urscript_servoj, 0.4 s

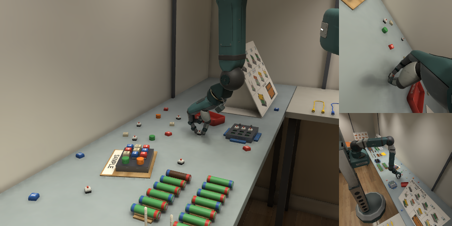R joints 21 76 109 -44 -21, 493 -168 15, -2 -22 -98, 100 -9 0, 3, tips 15 34 124, 16 59 125, 6 44 69. Torso joints 848. Base. Camera 163 833 426, 39 -87 -31, -91 -41 1
servoj([0.3749, 1.3251, 1.8996, -0.7634, -0.3602])
rq_move(248)
set_thumb([0.015, 0.034, 0.124])
set_index([0.016, 0.059, 0.125])
set_middle([0.006, 0.044, 0.069])
set_torso([0.848])
set_base([0.000, 0.000, 0.0000])

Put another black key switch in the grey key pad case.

servoj([0.3501, 1.3536, 1.9177, -0.8788, -0.6297])
rq_move(255)
set_thumb([0.015, 0.036, 0.124])
set_index([0.016, 0.057, 0.124])
set_middle([0.006, 0.044, 0.070])
set_base([0.000, 0.000, 0.0002])
